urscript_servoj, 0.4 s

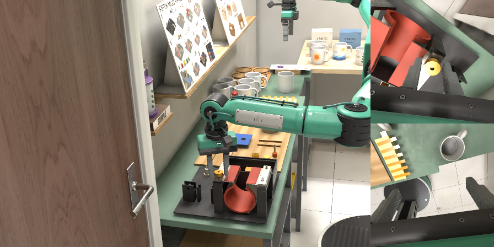R joints 136 64 -119 104 112 -98 37, 517 -396 307, 0 0 -100, 0 -100 0, 110. L joints 94 84 -90 83 90 -94 118, 506 670 145, 0 -1 -100, 88 48 -1, 34. Torso joints 563. Base. Camera 69 1851 849, 38 -84 -39, -92 -38 -7
servoj([2.3773, 1.1137, -2.0776, 1.8174, 1.9488, -1.7156, 0.6432]) # right
rq_move(0) # right
servoj([1.6424, 1.4584, -1.5672, 1.4418, 1.5778, -1.6449, 2.0596]) # left
rq_move(176) # left
set_torso([0.563])
set_base([0.000, 0.000, 0.0000])

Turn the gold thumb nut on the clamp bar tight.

servoj([1.6194, 1.4597, -1.5427, 1.4422, 1.5768, -1.6449, 2.4730]) # left
set_base([0.000, 0.000, -0.0001])
